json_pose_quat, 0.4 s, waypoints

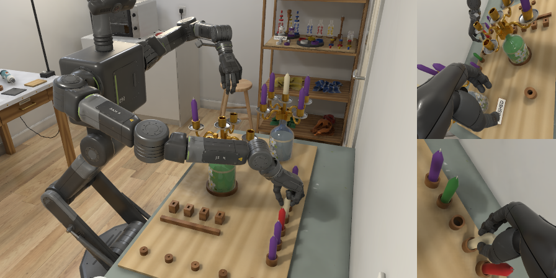R 701 -117 849, 0 0 -100, 87 50 0, 12, tips 15 33 124, 24 57 125, 6 63 125, -10 40 62, -21 39 56. L 378 258 1056, 0 0 -100, -64 77 0, 45, tips 15 -16 124, 24 -76 125, 6 -77 125, -10 -40 66, -22 -39 59. Base. Camera 805 -1046 1571, -32 82 -48, 93 36 -2
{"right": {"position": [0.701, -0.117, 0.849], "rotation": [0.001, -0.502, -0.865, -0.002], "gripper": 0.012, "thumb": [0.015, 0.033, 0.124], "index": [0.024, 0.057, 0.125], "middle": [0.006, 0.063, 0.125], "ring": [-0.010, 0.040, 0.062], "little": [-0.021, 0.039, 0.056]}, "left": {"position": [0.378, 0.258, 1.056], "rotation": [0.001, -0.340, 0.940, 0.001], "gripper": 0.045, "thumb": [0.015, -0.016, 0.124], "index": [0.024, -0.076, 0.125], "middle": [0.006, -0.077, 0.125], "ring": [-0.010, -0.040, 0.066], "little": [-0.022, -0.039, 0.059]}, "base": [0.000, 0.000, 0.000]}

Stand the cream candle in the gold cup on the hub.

{"right": {"position": [0.699, -0.117, 0.878], "rotation": [0.001, -0.498, -0.867, -0.001], "gripper": 0.000, "thumb": [0.016, 0.045, 0.120], "index": [0.022, 0.050, 0.123], "middle": [0.006, 0.056, 0.123], "ring": [-0.010, 0.041, 0.057], "little": [-0.021, 0.039, 0.053]}, "left": {"ring": [-0.010, -0.040, 0.065], "little": [-0.021, -0.039, 0.059]}}
